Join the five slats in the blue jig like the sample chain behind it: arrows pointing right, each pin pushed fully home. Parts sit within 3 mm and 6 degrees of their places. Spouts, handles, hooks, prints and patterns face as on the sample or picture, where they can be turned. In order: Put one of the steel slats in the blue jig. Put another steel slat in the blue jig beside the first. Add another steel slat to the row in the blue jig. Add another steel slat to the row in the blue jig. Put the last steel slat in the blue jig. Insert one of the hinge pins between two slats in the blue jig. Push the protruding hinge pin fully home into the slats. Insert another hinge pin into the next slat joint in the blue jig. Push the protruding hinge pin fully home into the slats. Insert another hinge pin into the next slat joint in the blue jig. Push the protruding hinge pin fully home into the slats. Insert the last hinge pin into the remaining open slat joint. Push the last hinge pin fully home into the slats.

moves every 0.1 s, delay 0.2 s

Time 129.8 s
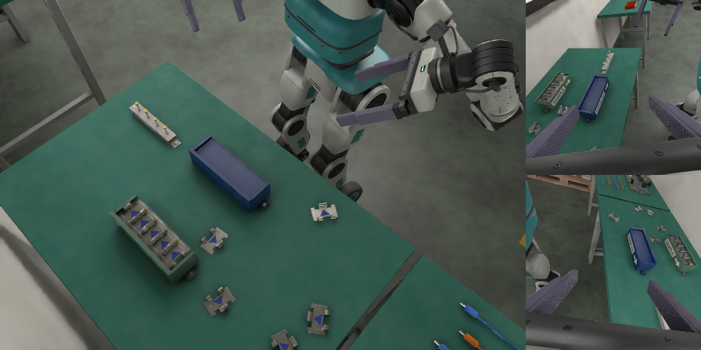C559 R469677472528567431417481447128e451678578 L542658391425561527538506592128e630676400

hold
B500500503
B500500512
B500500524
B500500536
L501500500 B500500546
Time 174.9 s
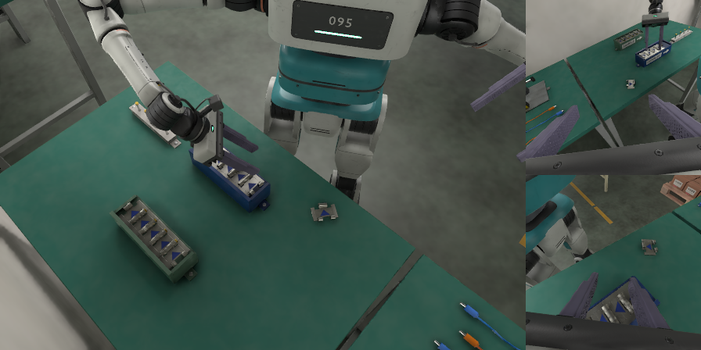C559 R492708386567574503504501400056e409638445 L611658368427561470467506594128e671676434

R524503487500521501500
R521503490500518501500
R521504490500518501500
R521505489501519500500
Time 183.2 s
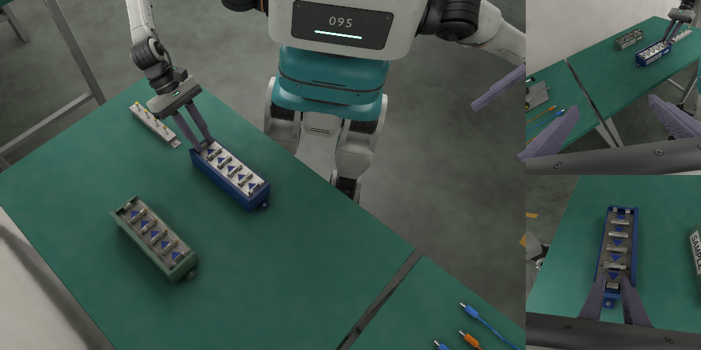C559 R459717402543580458431500428026e418643502 L611658368427561470466506594128e671676434

hold
R501492501
R501483499
R501480487500505500500
R502482475500510499513
R504481463499514499500
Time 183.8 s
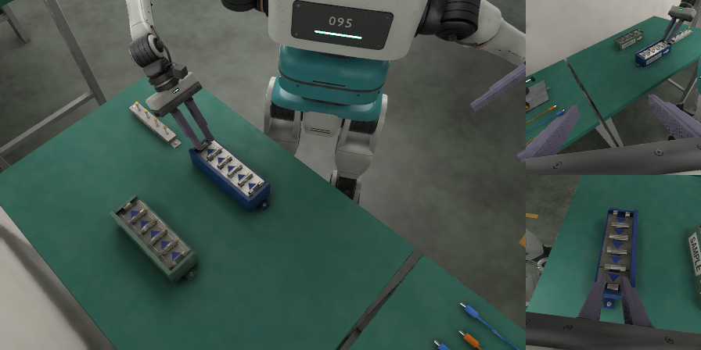C559 R460715403543580458431500428026e418643503 L611658368427561470467506594128e671676434

R504478456498517499500
R505477453498518499500
R505476452498518499500
R505477452498519499500
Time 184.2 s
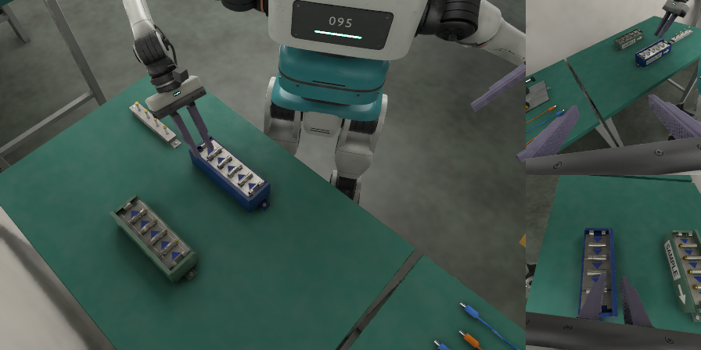C559 R461706390537579451420500440026e413642492 L611658368427561470466506594128e671676434

R504477452498519499500
R504477452498519499500e496489443
R504478452498519499500e500485442
R504479452498519500500e506485439
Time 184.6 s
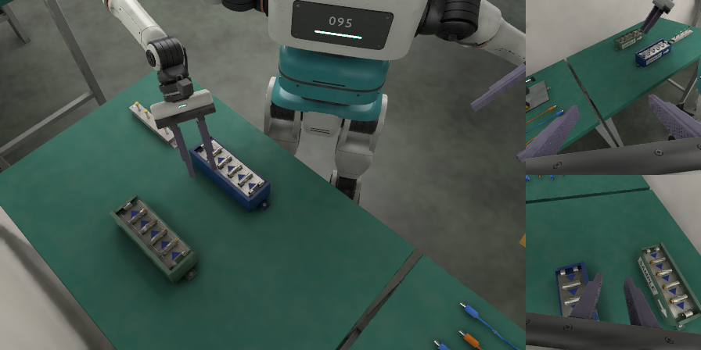C559 R463695367521578440406500467039e407641469 L611658368427561470466506594128e671676434

R504480452498519500500e512487439
R505481452498519499500e517485442
R505483452497518500500e522484445
R504486455497518501500e526488448
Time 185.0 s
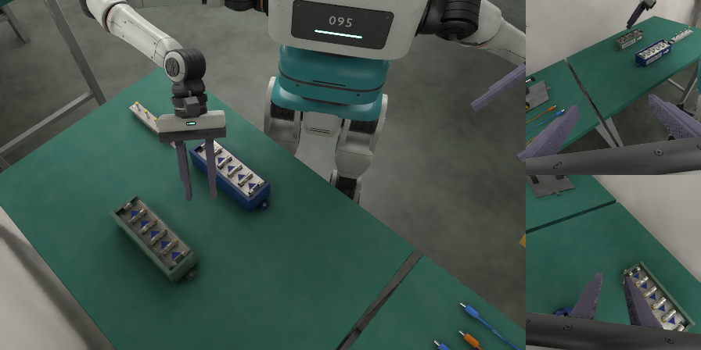C559 R465685346504576435400500494039e409634443 L611658368427561470466506594128e671676434

R504490459498518500500e528491453
R503495468498515500500
R502500478498511500500
R501502489499506500500
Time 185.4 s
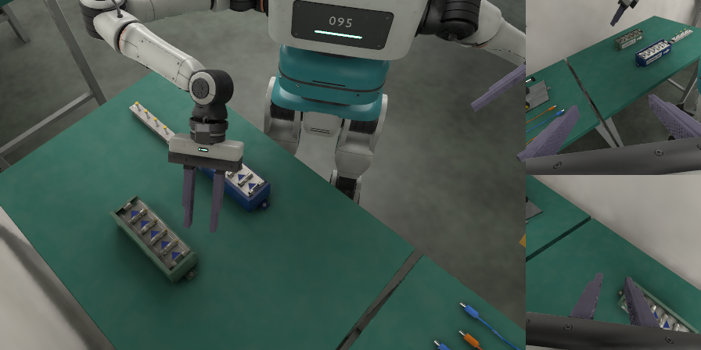C559 R467679326486574434402500522039e420629420 L611658368427561470466506594128e671676434

hold
hold
hold
B499500499
